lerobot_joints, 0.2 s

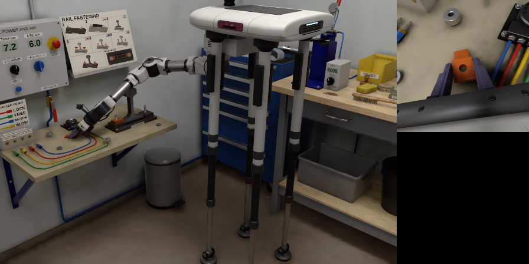R joints -19 87 -116 75 -144 49 91, 711 580 16, 60 47 -65, 62 -79 1, 36. Torso joints 591. Base. Camera -1084 1505 880, 63 -66 -41, -72 -69 0
{"j1.pos": -19.4, "j2.pos": 87.0, "j3.pos": -116.1, "j4.pos": 75.4, "j5.pos": -144.3, "j6.pos": 48.8, "j7.pos": 90.9, "grip.pos": 33, "t1.pos": 591.2, "forward.pos": 0.0, "left.pos": 0.0, "turn_left.pos": 0.0}

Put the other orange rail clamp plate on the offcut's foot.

{"j1.pos": -19.4, "j2.pos": 86.9, "j3.pos": -116.1, "j4.pos": 75.4, "j5.pos": -144.3, "j6.pos": 48.8, "j7.pos": 90.9, "grip.pos": 0, "t1.pos": 591.2, "forward.pos": -0.1, "left.pos": 0.0, "turn_left.pos": 0.0}
